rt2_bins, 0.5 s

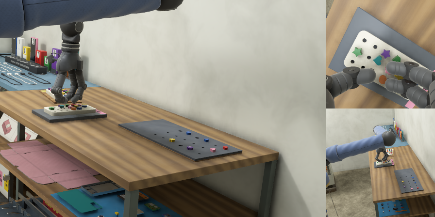R 656 -511 50, 0 1 -100, 83 -56 0, 15, tips 0 -19 158, 15 18 160, -15 18 160. Base. Camera -1002 -502 429, 95 -20 -22, -18 -98 9

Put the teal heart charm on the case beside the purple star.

0 129 130 130 128 128 199 229 128 128 128 128 128 128 128 128 128 128 128 128
